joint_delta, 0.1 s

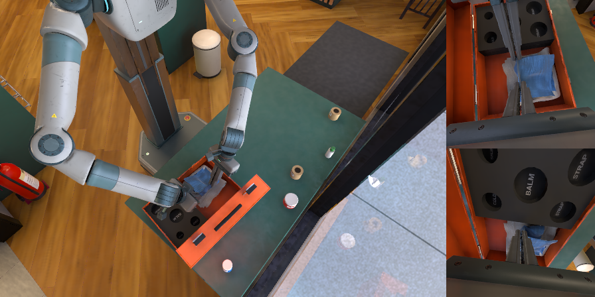R joints 59 52 -93 79 -80 48 -68, 590 -327 56, 3 41 -91, -100 9 1, 4. L joints 65 -11 -106 45 97 -47 -44, 599 -239 55, -5 -41 -91, -99 11 1, 5. Torso joints 928. Base. Camera 920 -534 1103, -33 37 -87, 76 65 -1

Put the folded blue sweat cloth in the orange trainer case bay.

R497491502483495490500502 L493490503470495508486495 B500500500
